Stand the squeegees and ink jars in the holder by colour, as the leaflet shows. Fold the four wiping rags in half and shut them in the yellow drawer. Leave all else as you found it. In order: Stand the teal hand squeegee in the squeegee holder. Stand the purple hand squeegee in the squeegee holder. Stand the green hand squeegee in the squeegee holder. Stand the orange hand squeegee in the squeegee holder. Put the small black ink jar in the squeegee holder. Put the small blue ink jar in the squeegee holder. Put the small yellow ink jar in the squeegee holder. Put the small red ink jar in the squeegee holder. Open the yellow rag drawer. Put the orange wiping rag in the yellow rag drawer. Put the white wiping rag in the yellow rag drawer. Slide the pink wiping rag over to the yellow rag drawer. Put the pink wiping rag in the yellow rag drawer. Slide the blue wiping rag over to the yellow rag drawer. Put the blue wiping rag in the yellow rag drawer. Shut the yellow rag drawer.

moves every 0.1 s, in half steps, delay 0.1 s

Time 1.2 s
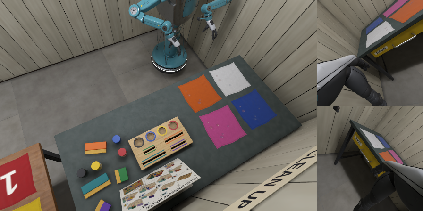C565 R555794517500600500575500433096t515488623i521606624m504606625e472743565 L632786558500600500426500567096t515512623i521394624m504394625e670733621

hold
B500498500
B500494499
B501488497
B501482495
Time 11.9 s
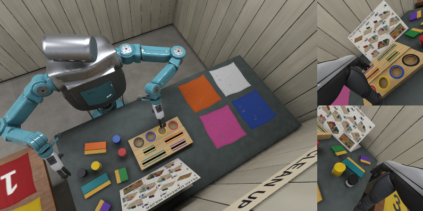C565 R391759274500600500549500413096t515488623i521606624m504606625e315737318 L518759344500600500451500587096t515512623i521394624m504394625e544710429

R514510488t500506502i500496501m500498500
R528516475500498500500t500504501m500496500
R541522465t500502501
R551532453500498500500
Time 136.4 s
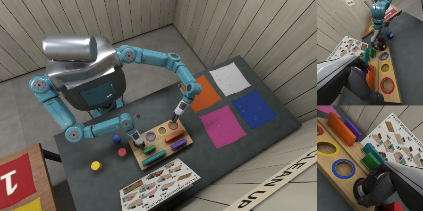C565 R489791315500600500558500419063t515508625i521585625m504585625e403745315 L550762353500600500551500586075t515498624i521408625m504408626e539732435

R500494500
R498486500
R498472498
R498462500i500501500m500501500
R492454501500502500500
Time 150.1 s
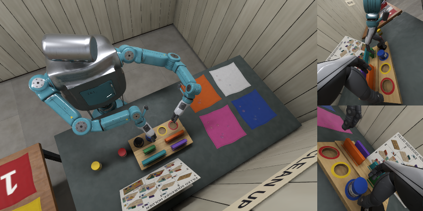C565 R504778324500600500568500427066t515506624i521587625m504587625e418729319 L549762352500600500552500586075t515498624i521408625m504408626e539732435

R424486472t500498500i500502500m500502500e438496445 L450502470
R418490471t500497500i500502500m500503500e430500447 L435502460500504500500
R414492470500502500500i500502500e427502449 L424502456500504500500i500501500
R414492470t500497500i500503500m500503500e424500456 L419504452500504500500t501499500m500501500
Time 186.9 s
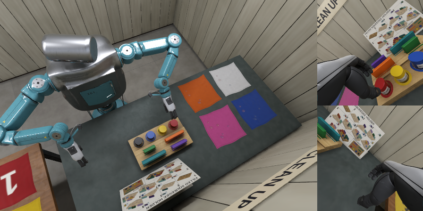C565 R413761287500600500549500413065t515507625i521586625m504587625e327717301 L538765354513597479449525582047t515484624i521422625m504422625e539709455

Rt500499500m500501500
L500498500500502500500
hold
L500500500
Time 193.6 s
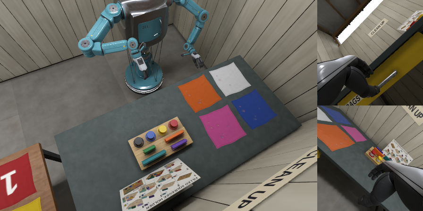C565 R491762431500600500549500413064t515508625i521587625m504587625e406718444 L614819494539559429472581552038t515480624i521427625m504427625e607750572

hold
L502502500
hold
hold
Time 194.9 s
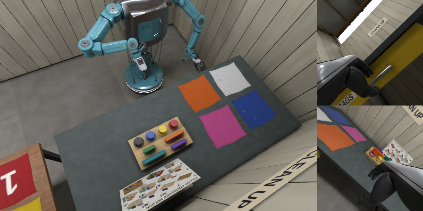C565 R491762431500600500549500413064t515508625i521587625m504587625e406718444 L618825486540557429473582550038t515480624i521427625m504427625e603756566

L505506493
L502502498
hold
hold
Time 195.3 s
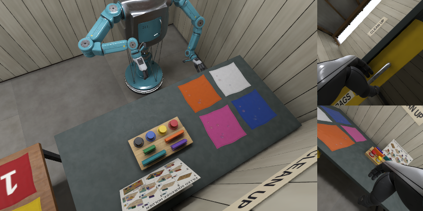C565 R491762431500600500549500413064t515508625i521587625m504587625e406718444 L619827485540557429473582550038t515480624i521427625m504427625e602757564

Lt500495500i500505500m500505500
hold
Lt500495500i500505500m500505500
Lt500495500i500505500m500505500
Lt500496500i500505500m500505500
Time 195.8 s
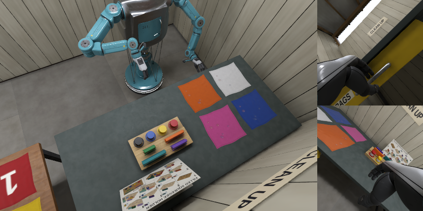C565 R491762431500600500549500413064t515508625i521587625m504587625e406718444 L619827485540557429472582550029t515475624i521432625m504432625e602757564

Lt500496500i500505500m500505500
Lt500495500i500505500m500505500
Li500505500m500505500
Lt500495500i500505500m500505500
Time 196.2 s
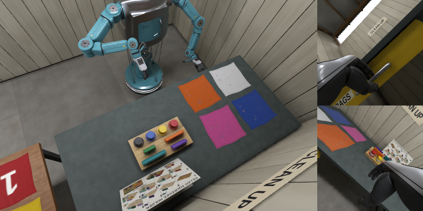C565 R491762431500600500549500413064t515508625i521587625m504587625e406718444 L619827485540557429472582550018t516471625i521438625m504437625e602757564

Lt500495500i500505500m500505500
Lt500495500i500506500m500506500
Lt499495500i500500499m500500499
Lt500495498i500505498m500503498
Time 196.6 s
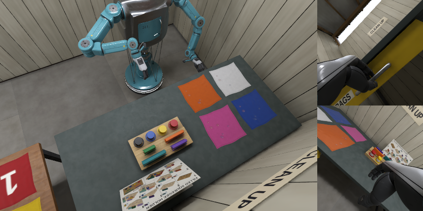C565 R491762431500600500549500413064t515508625i521587625m504587625e406718444 L619827484540557429473582550008t516465625i521442626m504442626e602757564

Lt501484493i499512495m501506496
L500500500498500500500t503474488i498519492m501511495
Lt503472487i498521491m501512495
hold
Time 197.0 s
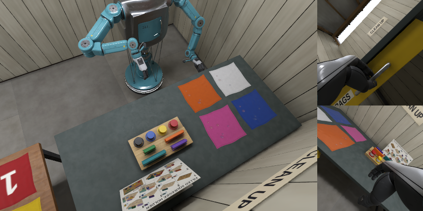C565 R491762431500600500549500413064t515508625i521587625m504587625e406718444 L619827484540557428472582550004t515463624i521444625m504443625e601757564

hold
Lm500509495
Li498518491
hold
hold
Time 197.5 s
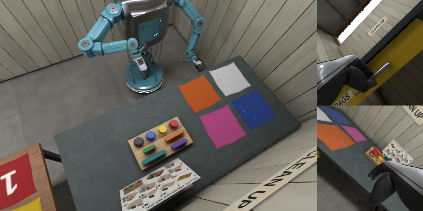C565 R491762431500600500549500413064t515508625i521587625m504587625e406718444 L619827484540557428472582550001t515461623i522446625m505445625e601758563

L493496507
L492496511i494515492
L488496514
L487496518
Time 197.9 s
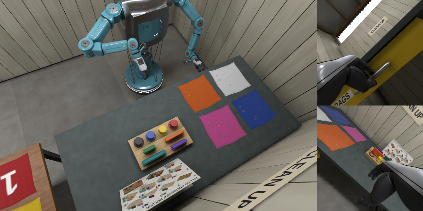C565 R491762431500600500549500413064t515508625i521587625m504587625e406718444 L619827484540557428472582549000t516461623i526447624m505446624e601758563

L485494521
L484494525
L481494530
L477494534
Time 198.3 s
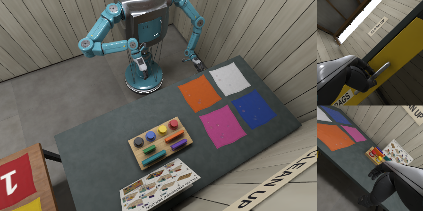C565 R491762431500600500549500413064t515508625i521587625m504587625e406718444 L618827487540557429472582550000t516461623i526447624m505446624e601758565

L476494538
L474494541
L473494543
L473494543
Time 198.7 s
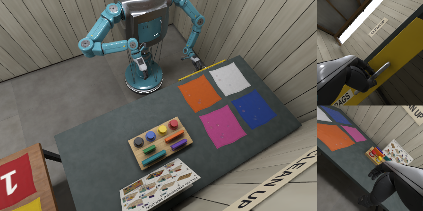C565 R491762431500600500549500413064t515508625i521587625m504587625e406718444 L614827493540557429472582550000t516461623i526447624m505446624e602757569

L473494543
L473494543
L473494543
L473494543
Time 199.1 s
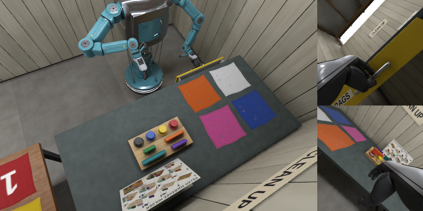C565 R491762431500600500549500413064t515508625i521587625m504587625e406718444 L610827501540557429472582550000t516461623i526447624m505446624e602757574

L473494543
L473494543
L473494545
L473494545
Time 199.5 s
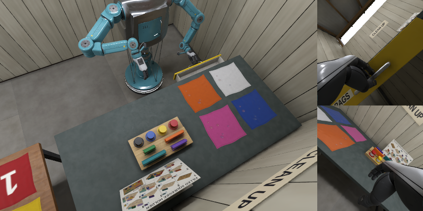C565 R491762431500600500549500413064t515508625i521587625m504587625e406718444 L606827508540557428472582550000t516461623i526447624m505446624e602757578

L473494543
L473494543
L473494543
L474494541
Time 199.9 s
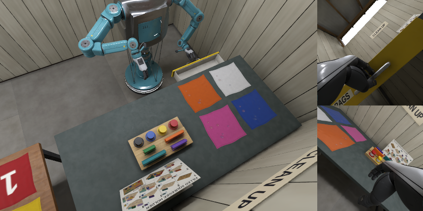C565 R491762431500600500549500413064t515508625i521587625m504587625e406718444 L602827516540557428472582550000t516461623i526447624m505446624e601757582

L476496538
L479494532
L483494523
L488494514
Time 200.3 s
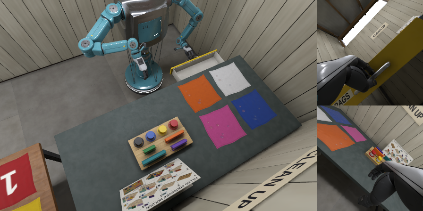C565 R491762431500600500549500413064t515508625i521587625m504587625e406718444 L599827522540557428472582550000t516461623i526447624m505446624e600757585

hold
hold
L491494510
L488494512
L486494516
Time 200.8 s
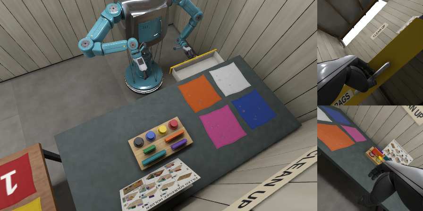C565 R491762431500600500549500413064t515508625i521587625m504587625e406718444 L598827523540557428472582550000t516461623i526447624m505446624e600757585

L487494518
L487494518
L487494518
L487494518
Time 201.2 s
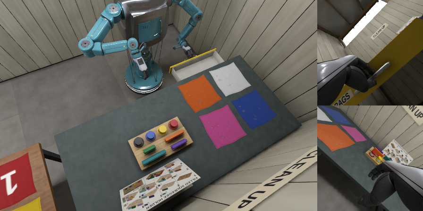C565 R491762431500600500549500413064t515508625i521587625m504587625e406718444 L597827525540557428472582549000t516461623i526447624m505446624e599757586

L487494518
L487494518
L487494518
L487494518
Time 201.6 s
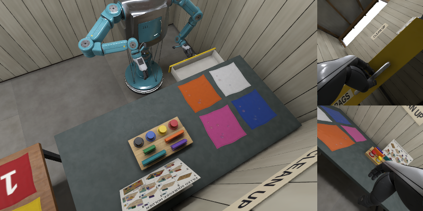C565 R491762431500600500549500413064t515508625i521587625m504587625e406718444 L596827527540557428472582549000t516461623i526447624m505446624e599757587

L487494518
L487494518
L487494518
L487494518
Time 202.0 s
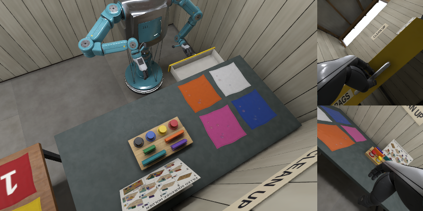C565 R491762431500600500549500413064t515508625i521587625m504587625e406718444 L595827529540557428472582549000t516461623i526447624m505446624e599757588

L487494518
L487494518
L487494518
L487494518
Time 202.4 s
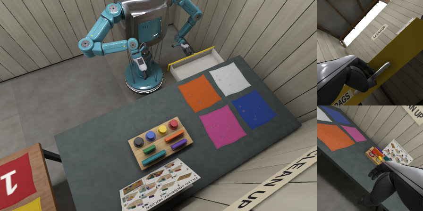C565 R491762431500600500549500413064t515508625i521587625m504587625e406718444 L594827531540557428472582549000t516461623i526447624m505446624e598757589

L487494518
L487494518
L487494518
L487494518
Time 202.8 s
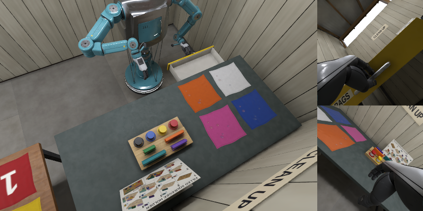C565 R491762431500600500549500413064t515508625i521587625m504587625e406718444 L593827534540557428472582549000t516461623i526447624m505446624e598758589

L487494518
L487494518
L487494518
L487494518
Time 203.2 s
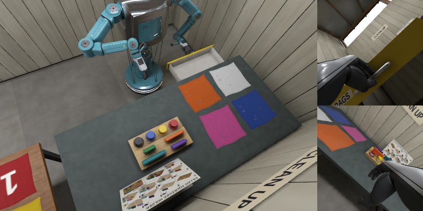C565 R491762431500600500549500413064t515508625i521587625m504587625e406718444 L592827536540557428472582549000t516461623i526447624m505446624e597758590

L487494518
L487494518e497496517
L487494518
L487492518
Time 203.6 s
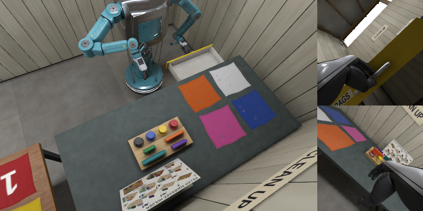C565 R491762431500600500549500413064t515508625i521587625m504587625e406718444 L590827538540557428472582549000t516461623i526447624m505446624e596758592

L487492518
L487494518
L487494518
L487492518
